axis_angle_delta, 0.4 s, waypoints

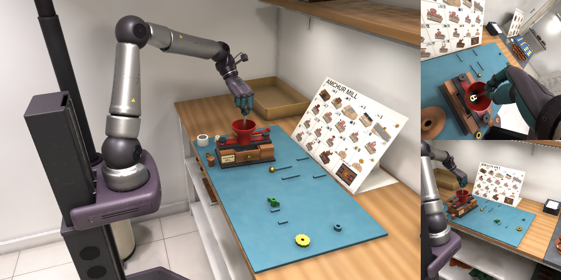R 520 161 216, 0 0 -100, 39 -92 0, 0, tips 15 41 125, 24 53 126, 7 54 126, -10 42 59, -21 41 54. Base. Camera 113 -862 748, 22 83 -51, 96 -28 -5

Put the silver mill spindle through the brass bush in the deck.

position: 0.0 0.1 -0.6; gripper: 0.0; thumb: 0.0 0.7 -0.2; index: -0.1 -0.3 -0.1; middle: 0.0 -0.4 -0.2; ring: 0.0 -0.1 0.0; little: 0.1 -0.1 0.1
base: 0.0 0.0 0.0
